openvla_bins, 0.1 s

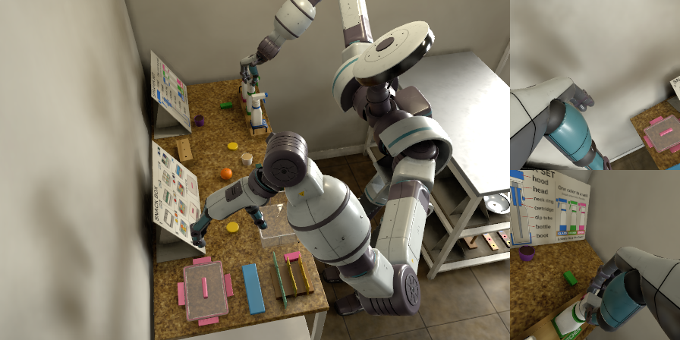R -24 -445 2025, 3 68 73, -67 -53 52, 21, tips 22 34 153, 34 74 155, 9 76 155. L -53 135 921, 3 68 73, 98 -17 12, 119, tips 21 14 152, 30 -130 154, 6 -130 154. Base. Camera 1398, -3 -68 -73

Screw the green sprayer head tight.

128 129 128 129 149 151 4 129 139 123 127 123 126 128 123 126 128 128 128 128 128 128 255 128 128 128 128 128 128 128 128 128 128 128 128
